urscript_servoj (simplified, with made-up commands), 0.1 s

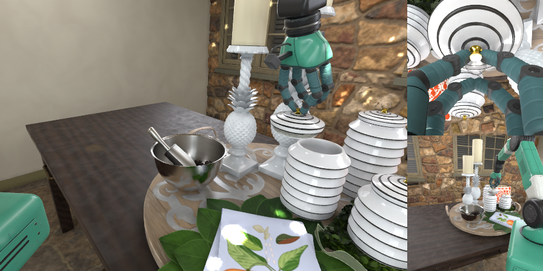R joints 58 36 78 0 46 -90, 398 -537 335, 19 -29 -94, 85 53 1, 7, tips 19 -11 146, 18 13 146, -18 4 145, -18 -6 145. Torso joints 818. Camera -94 -330 449, 93 2 -37, 4 -100 3
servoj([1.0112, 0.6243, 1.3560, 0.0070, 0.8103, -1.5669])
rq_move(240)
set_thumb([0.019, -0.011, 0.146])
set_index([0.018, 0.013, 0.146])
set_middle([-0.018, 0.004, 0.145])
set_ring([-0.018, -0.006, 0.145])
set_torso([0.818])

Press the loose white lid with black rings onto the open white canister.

servoj([1.0303, 0.7673, 1.1276, 0.0117, 0.8955, -1.5805])
rq_move(255)
set_thumb([0.018, 0.013, 0.134])
set_index([0.017, -0.022, 0.125])
set_middle([-0.018, -0.027, 0.124])
set_ring([-0.018, 0.024, 0.125])
